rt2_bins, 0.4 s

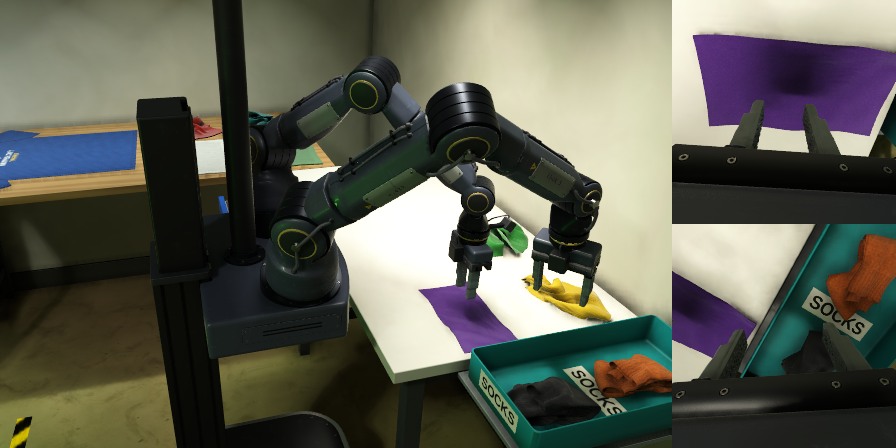R 541 -306 952, 15 10 -98, 57 -82 0, 79. L 442 -124 866, -1 1 -100, -3 -100 -1, 40. Base. Camera -147 -1109 1568, 25 86 -44, 96 -28 1

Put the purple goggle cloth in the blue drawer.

0 128 128 128 128 128 128 71 129 113 94 128 128 128 161 128 128 128
